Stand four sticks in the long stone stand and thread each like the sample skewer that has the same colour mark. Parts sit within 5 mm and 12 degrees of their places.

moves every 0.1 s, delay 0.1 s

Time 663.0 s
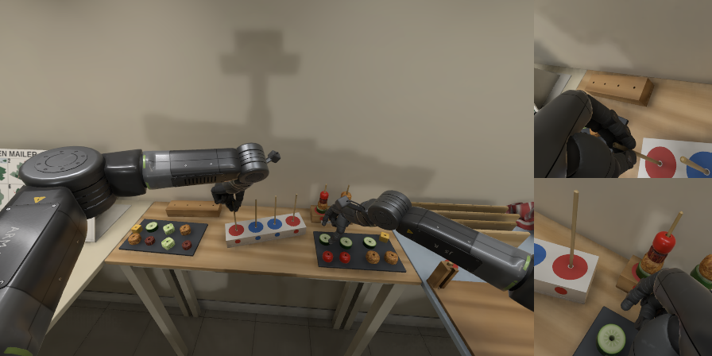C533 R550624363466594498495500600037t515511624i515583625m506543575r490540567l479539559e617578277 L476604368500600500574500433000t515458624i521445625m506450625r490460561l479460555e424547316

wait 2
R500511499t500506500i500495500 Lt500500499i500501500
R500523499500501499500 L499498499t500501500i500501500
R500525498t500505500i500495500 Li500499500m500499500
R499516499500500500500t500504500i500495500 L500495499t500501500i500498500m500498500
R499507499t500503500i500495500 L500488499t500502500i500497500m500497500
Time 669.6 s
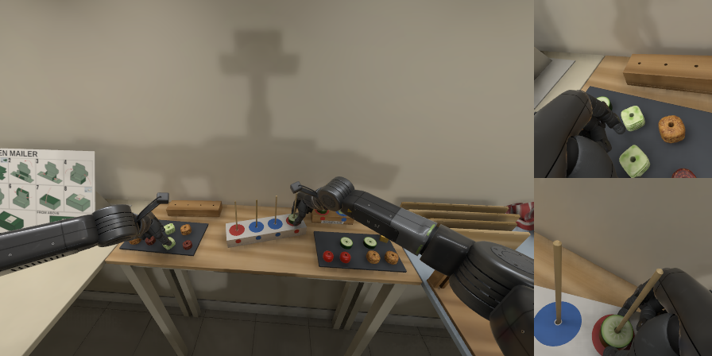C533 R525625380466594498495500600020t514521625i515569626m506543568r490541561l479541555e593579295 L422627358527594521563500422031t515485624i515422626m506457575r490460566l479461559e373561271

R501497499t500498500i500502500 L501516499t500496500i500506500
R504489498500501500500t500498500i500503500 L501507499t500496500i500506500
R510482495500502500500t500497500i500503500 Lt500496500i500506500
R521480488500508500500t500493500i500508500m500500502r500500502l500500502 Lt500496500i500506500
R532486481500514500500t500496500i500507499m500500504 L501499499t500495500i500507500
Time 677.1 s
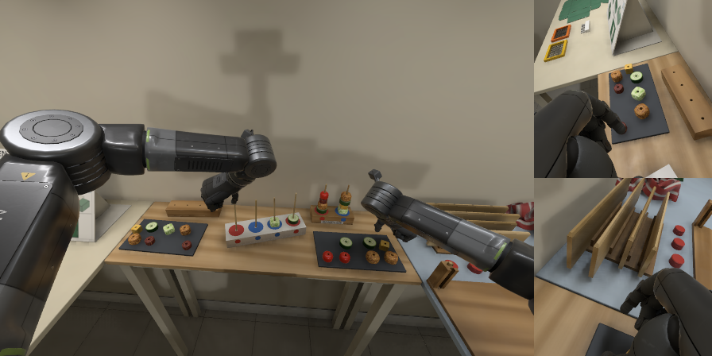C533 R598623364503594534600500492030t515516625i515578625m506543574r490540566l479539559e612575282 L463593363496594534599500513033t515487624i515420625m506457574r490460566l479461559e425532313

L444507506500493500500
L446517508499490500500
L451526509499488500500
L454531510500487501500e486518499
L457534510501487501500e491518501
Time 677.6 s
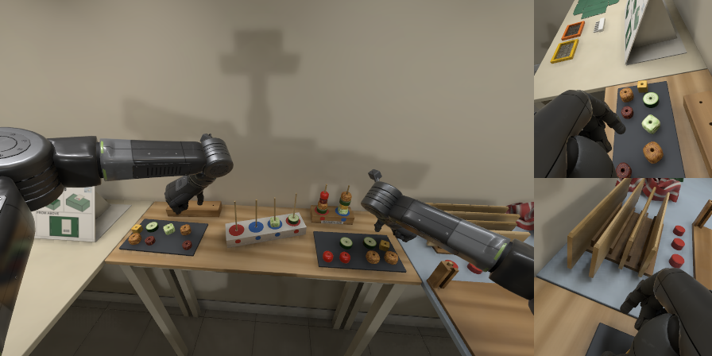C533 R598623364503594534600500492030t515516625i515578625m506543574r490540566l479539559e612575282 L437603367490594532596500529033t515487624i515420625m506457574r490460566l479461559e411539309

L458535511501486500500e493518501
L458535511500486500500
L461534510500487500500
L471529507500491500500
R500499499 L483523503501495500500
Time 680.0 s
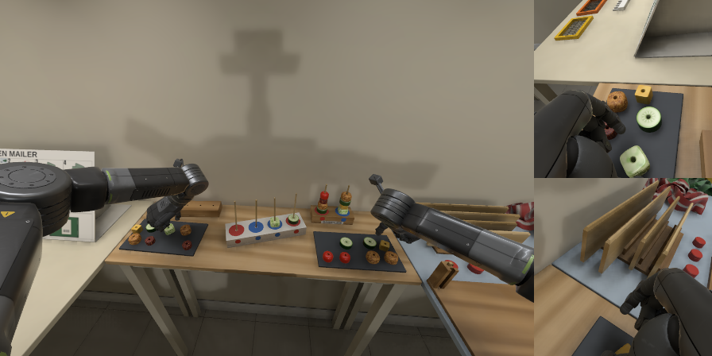C533 R597624362494594534598500519029t515517625i515577625m506543574r490540566l479539559e620574274 L416624373483594530586500551033t515487624i515420625m506457574r490460566l479461559e409551310

R498499492500480500500
R498499492500480500500
R498499492500480501500
R497499492500480501500
R498498493500481500500
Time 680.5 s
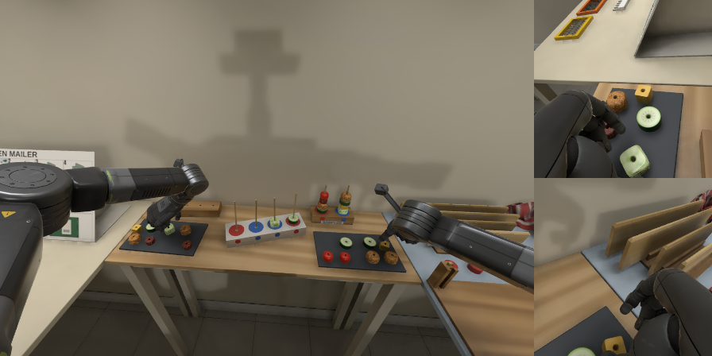C533 R596624358483594529586500551029t515517625i515577625m506543574r490540566l479539559e628572264 L416624373483594530586500551033t515487624i515420625m506457574r490460566l479461559e409551310

R498498494500484500500
R499498495501488500500
R499499497
R500499499500498500500
hold
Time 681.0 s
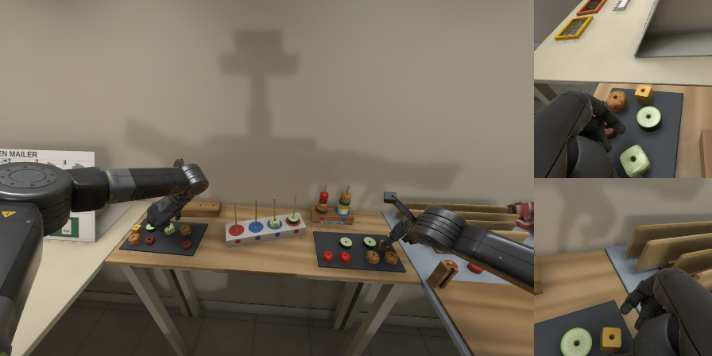C533 R595624356477594526574499567029t515517625i515577625m506543574r490540566l479539559e630572260 L416624373483594530586500551033t515487624i515420625m506457574r490460566l479461559e409551310

hold
hold
R499511499t500505500i500495500
R499523499
R499526499t500505500i500495500
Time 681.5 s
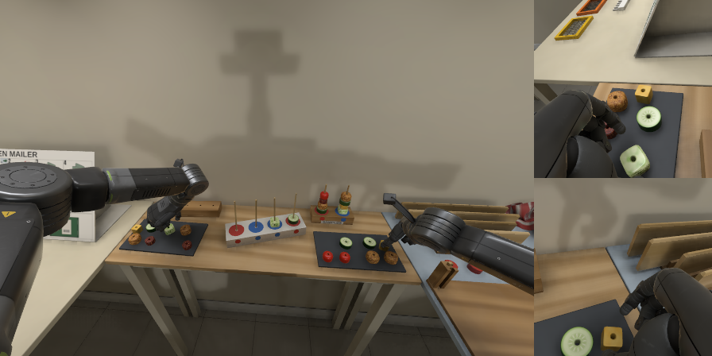C533 R595628356477594525574500568023t515520625i515573625m506543574r490540566l479539559e630573260 L416624373483594530586500551033t515487624i515420625m506457574r490460566l479461559e409551310

R500516500t500505500i500495500
R500507499t500505500i500495500
Rt500505500i500495500
Rt500505500i500495500
Rt499506500i500495500
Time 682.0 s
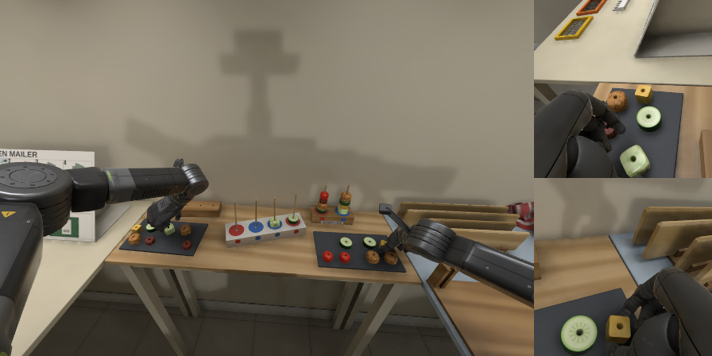C533 R595633356477594525574500568013t515527625i515567625m506543574r490540566l479539559e630575260 L416624373483594530586500551033t515487624i515420625m506457574r490460566l479461559e409551310

R500496500t499506500i500495500
R499491500t500504499i501496499
R495480500t501506498i501493498m500500497r500500497l500500498
R489471500500502500500t501504498i501495498
R472469503500505501500i500496499m500500497r500500497l500500497
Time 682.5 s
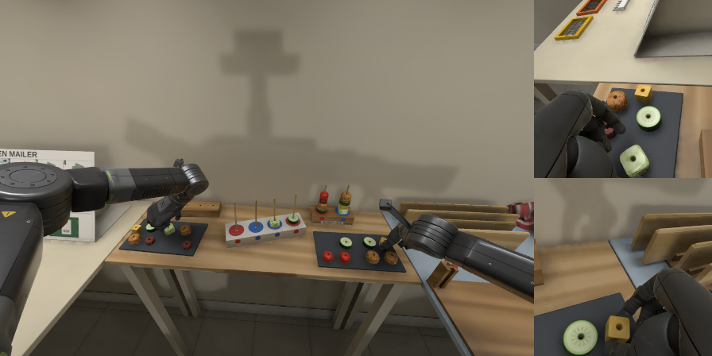C533 R593626356477594525574500567011t515528625i515565625m506543571r490540564l479540558e629573261 L416624373483594530586500551033t515487624i515420625m506457574r490460566l479461559e408551310

R455473506500507500500i500497499m500500497r500500497
R443477508500509500500
R442478509500510500500
R443479508500510500500
R444479508500510500500r499501499l500501499
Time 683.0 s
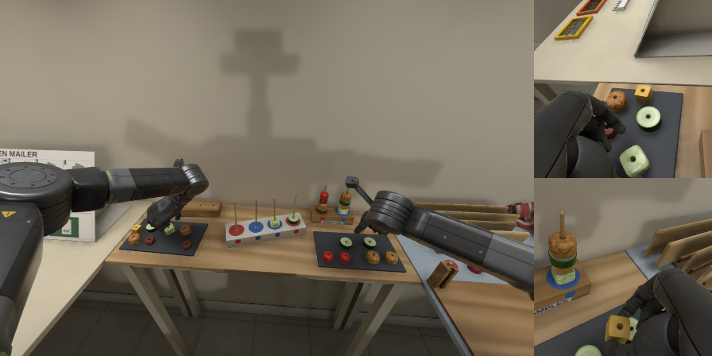C533 R568615360481594529584500555011t516528624i515565625m507543569r491540561l479540556e616572280 L416624373483594530586500551033t515487624i515420625m506457574r490460566l479461559e409551310

R444479507500510500500
R444479507500510500500e448483539
R443479507500510500500e445470536
R444479508500510500500e442465531
R444479508500509500500e439465525
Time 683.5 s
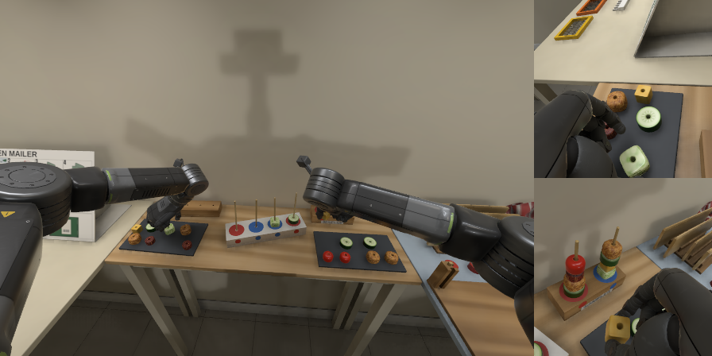C533 R540605364486594532592500539011t516528624i515565625m507543569r490541560l478541555e590561298 L416624373483594530586500551033t515487624i515420625m506457574r490460566l479461559e409551310

R444479507500509500500i501495499e436468519
R446479507500510500500t500505499i501494499m500501499e434473513
R448480507500510500500t500506499m500501498r500501499l500500499
R458483505500507500500t500507498i501493498m500500498r500501498l500500498
R469488503500505500500m500500498r500501498
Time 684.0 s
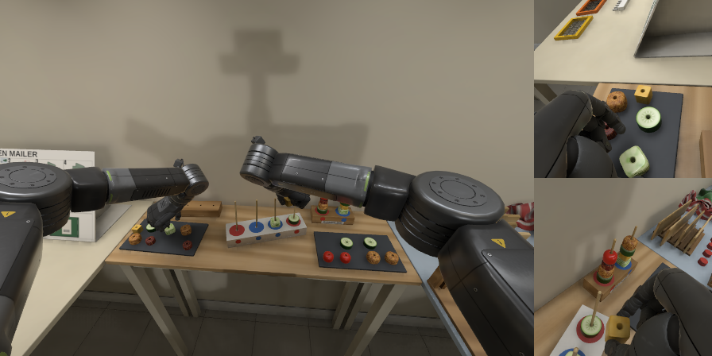C533 R514596368492594533597500524011t516529624i515565625m507544567r490542559l478541554e560550303 L417624373483594530586500551033t515487624i515420625m506457574r490460566l479461559e409551310

R485493501m500500498r500501498
R495496500501501501500t500506499i501494499
R502498499t500504499i500496499m500500501r500500501
Rl501500501 L501498499
Rm500500502r500499502
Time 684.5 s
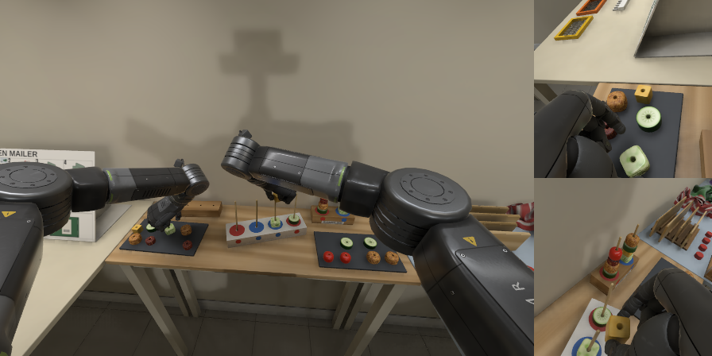C533 R510594369492594534598500522011t516528624i515565625m507544566r490542559l478541553e554550303 L417624373483594530586500551033t515487624i515420625m506457574r490460566l479461559e409551310

R499499502l501500501
R498500507
R498500510
R498500509
R499501506
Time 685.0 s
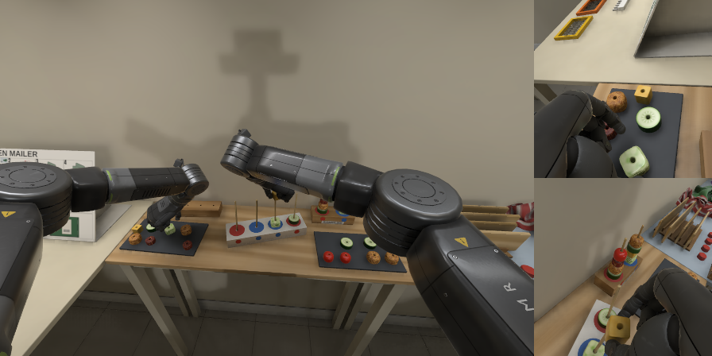C533 R509594372492594533598500522011t516528624i515565625m507544567r490541560l479540554e551550303 L417624373483594530586500551033t515487624i515420625m506457574r490460566l479461559e409551310

R500502502
R501505500
R501507500
R501516500
R502526500
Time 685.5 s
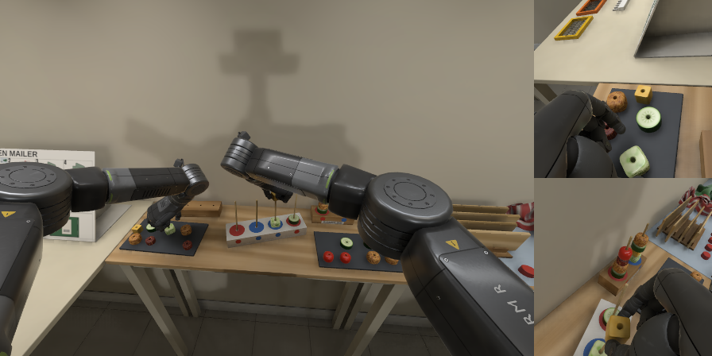C533 R508598374492594533598500522011t516528624i515565625m507544567r490541560l479540554e549552303 L417624373483594530586500551033t515487624i515420625m506457574r490460566l479461559e409551310

R502538500
R502546501
R502544501
R501532500e495523499
R501519499e496518499
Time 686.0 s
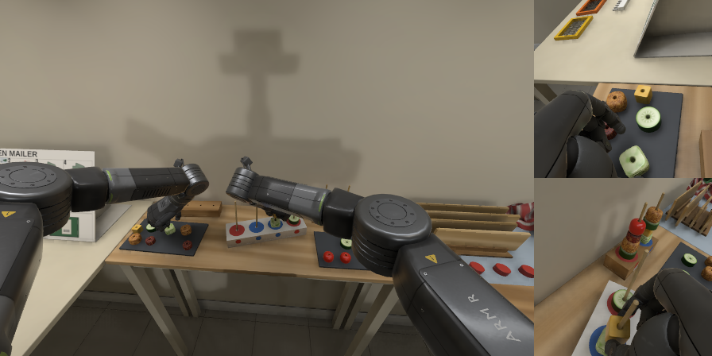C533 R509618375492594533598500522011t516528624i515565625m507544567r490541560l479540554e548564303 L417624373483594530586500551033t515487624i515420625m506457574r490460566l479461559e409551310

hold
hold
hold
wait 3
R502499498
R503498498
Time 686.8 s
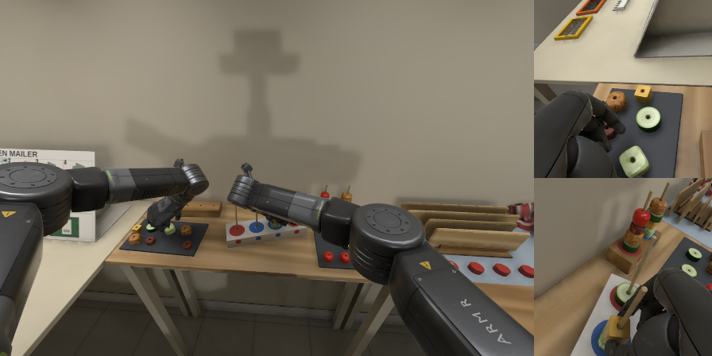C533 R509621375492594534598500522011t516528624i515565625m507544567r490541560l479540554e548566303 L417624373483594530586500551033t515487624i515420625m506457574r490460566l479461559e409551310

hold
hold
hold
R500500498t500503500i501497500m500500501 L501511499t500497500i500503500
Rt500501500i500499500 L501522499500499500500t500495500i500505500
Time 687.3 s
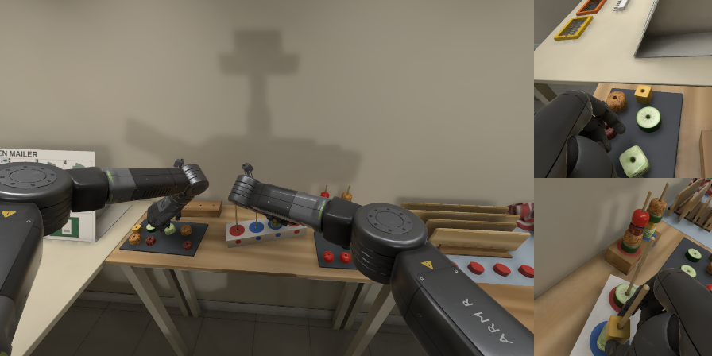C533 R509621375492594534598500522012t516528624i515565625m507544567r490541560l479540554e549566303 L417625373483594530586500551033t515486625i515421625m506457574r490460566l479461559e410552310

R501499499t500499500i500501500m500500499 L501524499t500495500
R502496498t500499500m500500499 L501515499t500496500i500504500
R503490491t500498500i500502500 L501507499t500496500i500504500
R508486484500499500500t500497500i500502500 Lt500496500i500504500
R525491480500495500500t500494500i500506500m500500502r500500501l500500501 Lt500496500i500504500
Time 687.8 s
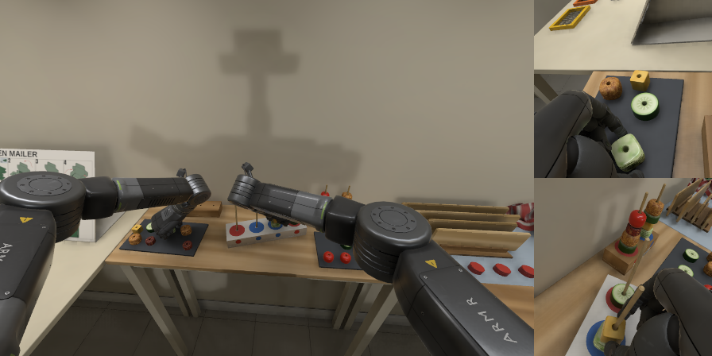C533 R510618372492594534597500523015t515526624i515568625m507544567r490541560l479540554e553564304 L417633373483594530586499551023t515480625i515428625m506457574r490460566l479461559e411556311

R543500479500492500500t500489500i500511500r500500502l500499502 Lt500495500i500504500
R557505483500491500500t500487500i500513500m499500505l500498503 L501497499t500495500i500504500
R561504487499492500500m499500505r500500502 L501492499t499494500i499504500e502494501
R562502490499492500500m500500504r500500502l500500502 L503480499500501501500t499497500i499502500
R561500491500492500500m500500502r500500502l501500502 L508469498500502500500t500496499i500504499m500500499r500500499
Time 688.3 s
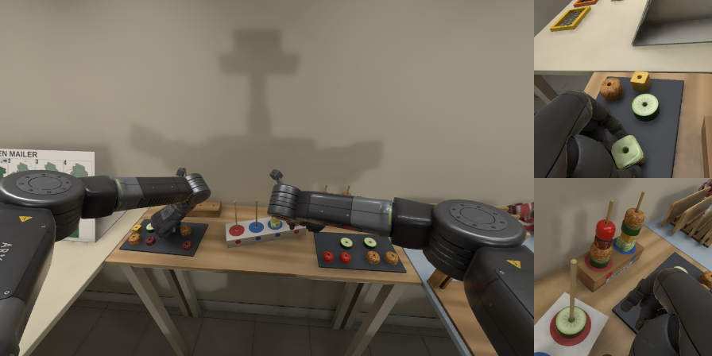C533 R535619365488594532593500536037t515511624i515582625m506544573r490541563l478539557e584562300 L417630373483594530586500551017t515476625i515431626m507457574r490460566l479461559e411554311

R563501490500492500500i500501500m500500501r500500502 L522464497500505500500t501493498i501508498m500500497r500500497l501500498
R562501490500492500500m500500501l500500501 L536463498500507500500m500500497
R562501491499492500500r500499501 L546465499500509501500t501492498i501508498m500500497r500500497l501500497e519482506
R562502492499493500500r500499501 L547466499500509501500m500500497r500500497e523481507
R561502493500494500500 L547468498500510500500m500500497r500500497l500500498
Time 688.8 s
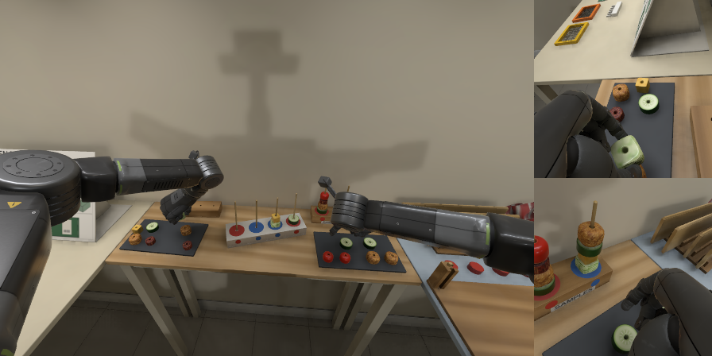C533 R566620361483594529588500548038t515511624i515583625m506544574r490540565l478539559e611560285 L434613373486594531592500540014t515474624i515433625m507457570r490460562l479461556e416545313

R558502493501494500500 L547467497500511500500m500500497r500500497l500500498
R544506494500495500500 L547469496500512500500
R527511495 L548471496500512500500m500500497r500499498l500499498
R512509498 L549473496500513499500e527483503
R504503499 L549476495500514499500
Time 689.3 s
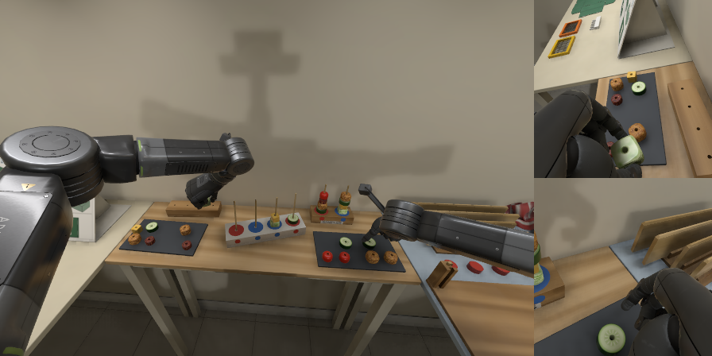C533 R585624359481594528584501554038t515511624i515583625m506544574r490540566l478539559e623561273 L458598372493594534598500521014t515474624i515433625m507457566r491460558l479460553e427537315

L550481491500513500500m500499499r499499499l500499499e532482501
L553488488500511500500e538484501
L553495485500507500500e542490502
L551500484e540500503
L541504486e534505503
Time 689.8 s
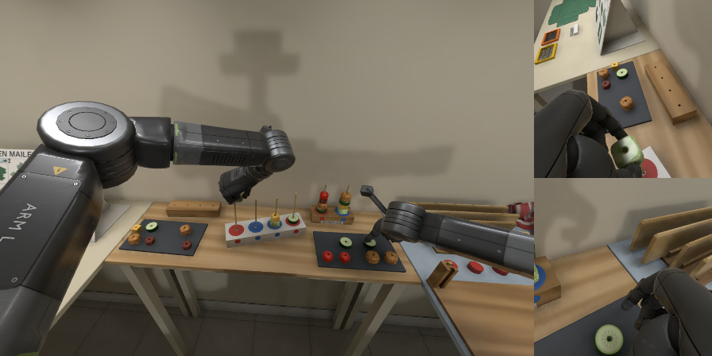C533 R585624359481594528584500554038t515511624i515583625m506544574r490540566l478539559e623561273 L484593367498594534600501505015t515474624i515433625m507456565r490459558l478459552e445531316

L529504490
L513502495
L503500497
hold
hold
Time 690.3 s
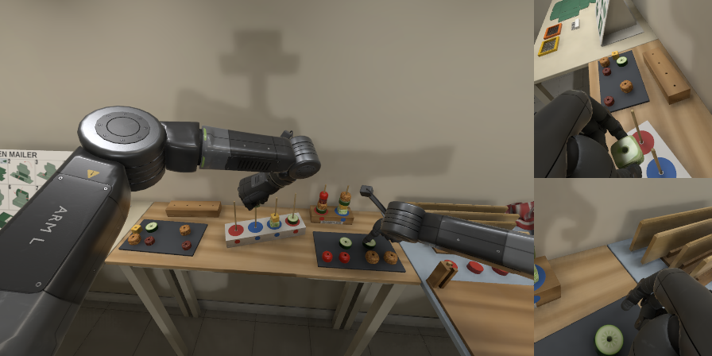C533 R585624359482594528584500554038t515511624i515583625m506544574r490540566l478539559e623561273 L492594364498594534600500505015t515474624i515433625m507456565r490459558l478459552e451532316

hold
hold
hold
R498499500 L498499499
R497499500
hold
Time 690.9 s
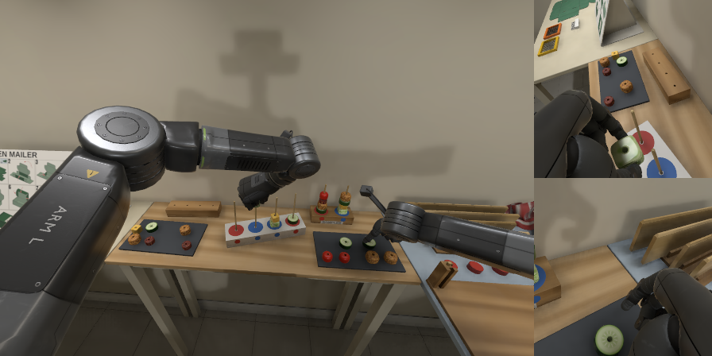C533 R584624359481594528584500554038t515511624i515583625m506544574r490540566l478539559e622561273 L492594364498594534600500505015t515474624i515433625m507456565r490459558l478459552e451532316

hold
hold
L499499508
L499500516
L499500517
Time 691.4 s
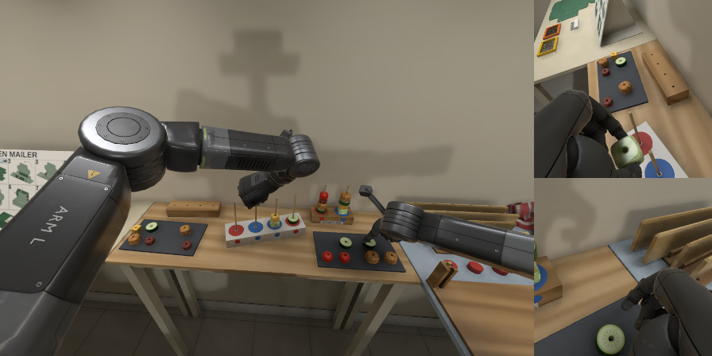C533 R584624359481594528584500554038t515511624i515583625m506544574r490540566l478539559e622561273 L492595368498594534600500505015t515474624i515433625m507456565r490459558l478459552e452533317

L500500513
L499501507
L499503503
L499506500
L499510499
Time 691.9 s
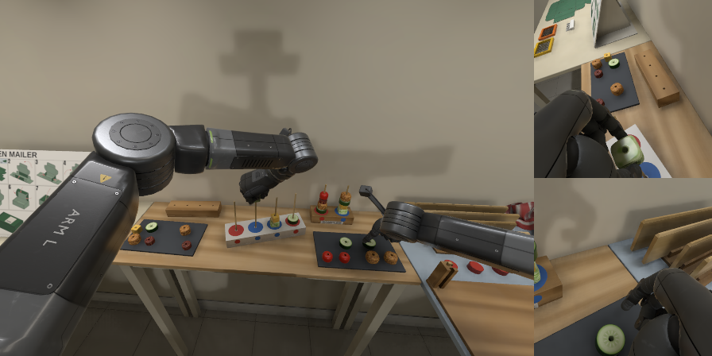C533 R584624359481594528584500554038t515511624i515583625m506544574r490540566l478539559e622561273 L492596371498594534600500505015t515474624i515433625m507456565r490459558l478459552e454535317

L498518499
L497526499e501512503
L496537499e502517504
L496544499e504522505
L497546499
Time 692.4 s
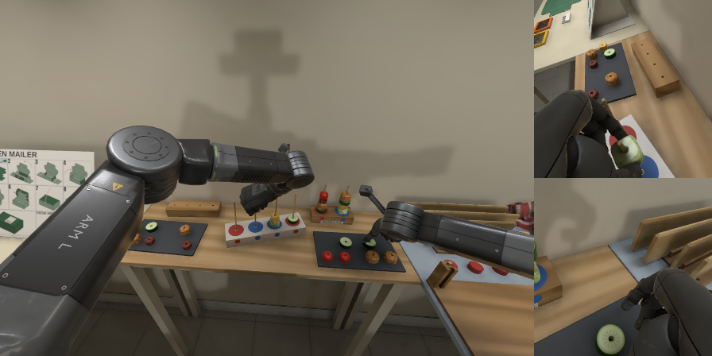C533 R584624359481594528584500554038t515511624i515583625m506544574r490540566l478539559e622561273 L491612371498594534600500505015t515474624i515433625m507456565r490459558l478459552e455543319

L497540499
L497530499
L498519499
L499508499
hold
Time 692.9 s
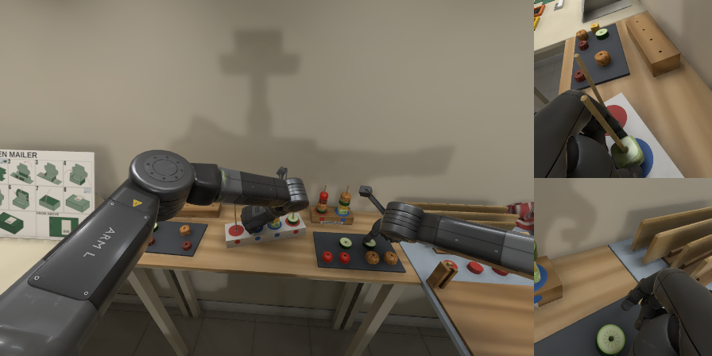C533 R584624359481594528584500554038t515511624i515583625m506544574r490540566l478539559e622561273 L491626371498594534600500505015t515474624i515433625m507456565r490459558l478459552e456551320

L498499499
hold
hold
hold
hold
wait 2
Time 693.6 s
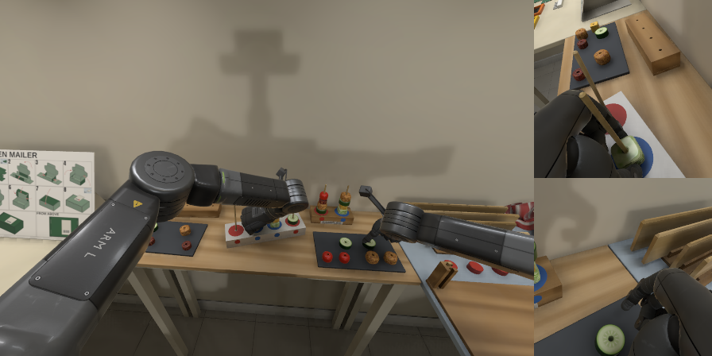C533 R584624359481594528584500554038t515511624i515583625m506544574r490540566l478539559e622561273 L491626371498594534600500505015t515475624i515433625m507456565r490459558l478459552e455551320

R499511499t500505500i500495500 L498500499t500496499i501504499
R499522500 Lt500499500i500499500
R499524499i500495500 L498499499t500501500
R499515500501499500500t500504500i500495500 L498496498t500501500i500498500
R498507499i500495500 L499493490500501500500t500502500i500498500
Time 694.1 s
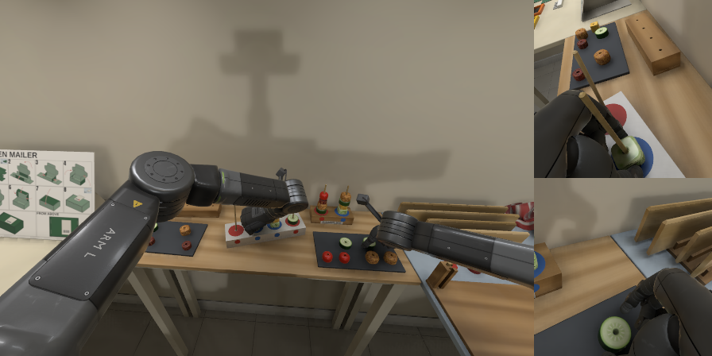C533 R584632359481594528584500554029t515516624i515576625m506544574r490540566l478539559e621565274 L490626371498594534600500505018t515477624i515432625m507456565r490459558l478459552e455551320

Rt500504500i500495500 L497489480500503500500t500502500i500497500e479514503
Rt500504500i500495500 L484486470500509500500t500508500i500491500m500501504r500500502l500501502e455519503
R499499499t500504500i500495500 L467488468500513500500t500511500i500488500m500500506r500501504l501502503e440511499
R499496499t499505500i500495500 L453490477500514499500i500490500m500500506l500501505
R498492499t499501500i500499500 L445495489500512499500m499500505
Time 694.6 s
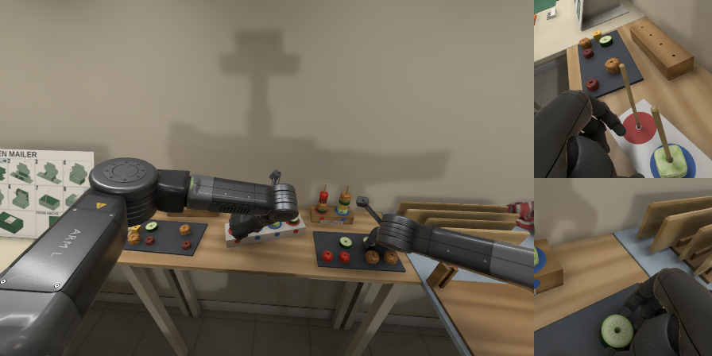C533 R584633359481594529584500554022t515520625i515570626m506544574r490540566l478539559e622566274 L481620359503594534599500490035t515487624i515419625m507456570r490460561l479461556e433554320

R496481500t500504499i500495499m500500499 L441499503500509500500r500500502l500500504
R489470501t501507499i501492498m500500497r500500497l501501498 L441500510500506500500m500500502r500500502l501500502
R473466504 L440501513499505501500r500500502e451495479
R456470505t501508499i501492499m500500497r500500497l501501497 L440501513500505500500m500500501r500500502e455495475
R446475507m500500497r500500497 L442500514500506500500r500500502l500500501
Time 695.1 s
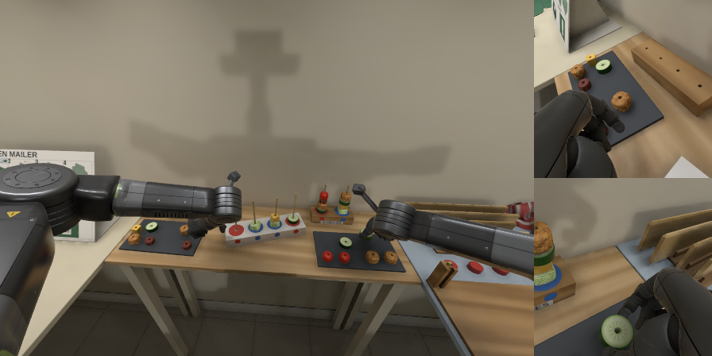C533 R575621361481594529584500554020t516521624i515569625m506544571r490540563l479540557e618561278 L452620364508594533597500478037t515489624i515418625m506456574r490460564l479461559e406551309

R444475507m500500497l500500498 L441500514500506500500r500500502
R444476507m500500497r500500497l500500498 L441499513500507500500
R446476506 L442500512501508500500e465501468
R446477506m500500497r500501498l500501498 L442499512501508500500
R447476506 L443499513501508500500
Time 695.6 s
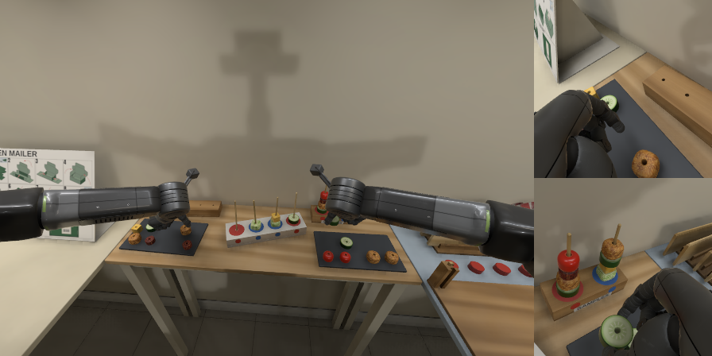C533 R548609364481594529584500554020t516521625i515569626m506544567r490541559l479540554e601556292 L423620370512594532594499465037t515489624i515418625m506457574r490460566l478461560e388552293

R446476507 L443498513500509500500
R446476507m500501499r500501499 L446500512500508501500e481503474
R446477506 L459504509501506501500
R449477506 L475509505501504500500
R460482504 L490507501
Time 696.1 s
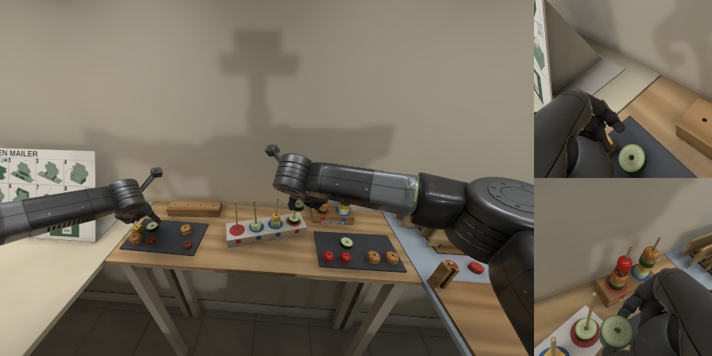C533 R521598368482594529584500554021t516521625i515569626m506545564r490542558l478541553e578551302 L401623376516594530589500454037t515489624i515418625m506457574r490460566l478461560e380555283

R471486503 L497502500
R486492501
hold
hold
hold
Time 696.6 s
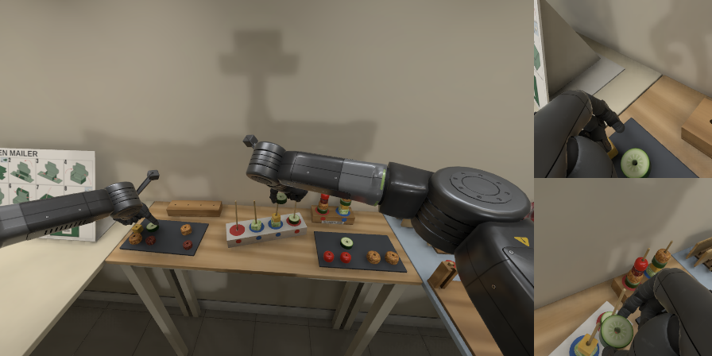C533 R513594369481594529584500554021t516521625i515569626m506545564r490542558l478541553e570549303 L399624376516594530589500454037t515489624i515418625m506457574r490460566l478461560e379555282

hold
R501499498 L502498499
R502499498 L503498498
hold
hold
hold
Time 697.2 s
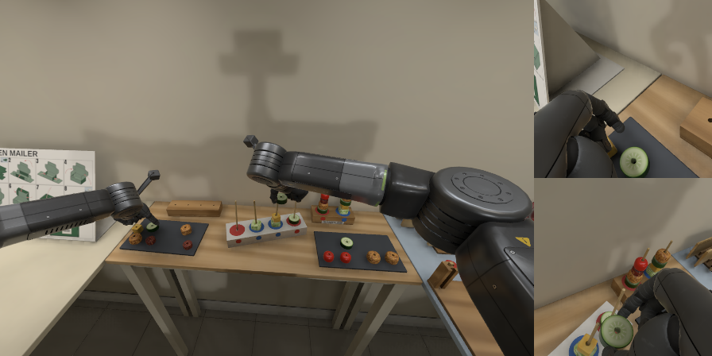C533 R513594369481594529584500554021t516521625i515569626m506545564r490542558l478541553e570549303 L400624376516594530589500454037t515489624i515418625m506457574r490460566l478461560e380555282

R499499506
R497499513
R496499514
R496499510
R498501505
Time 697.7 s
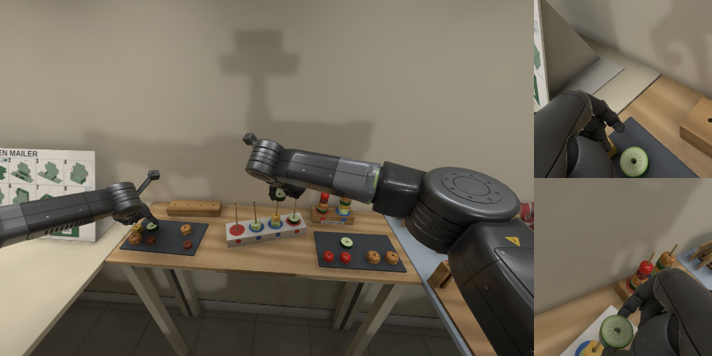C533 R512595373481594529584500554021t516521625i515569626m506545564r490542558l478541553e566549303 L400624376516594530589499454037t515489624i515418625m506457574r490460566l478461560e380555282

R500503501
R501506500
R501509499
R500517500
R499525500
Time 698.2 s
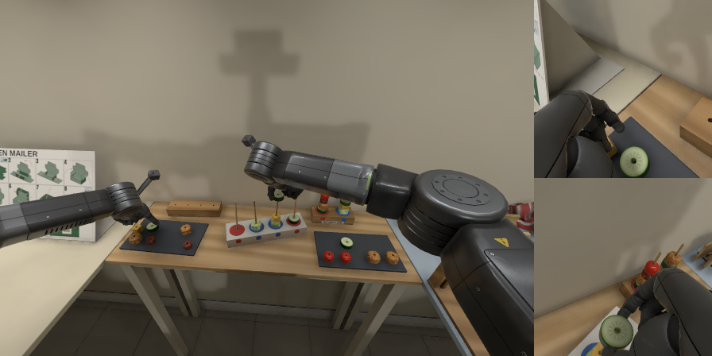C533 R511598375481594529584500554021t516521625i515569626m506545564r490542558l478541553e565552304 L400624376516594530589500454037t515489624i515418625m506457574r490460566l478461560e379555282

R498533501e494526502
R498535501e493531502
R499529500
R500519499
R500508498 L501498499
